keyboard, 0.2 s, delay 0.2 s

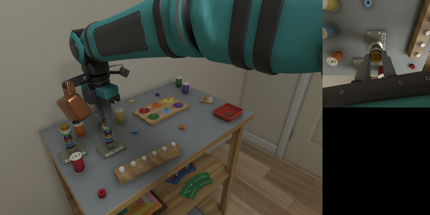R -180 341 530, 0 100 0, 80 0 -60, 23. Camera 456, -1 50 87, 100 3 0

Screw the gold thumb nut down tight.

> e24 x10
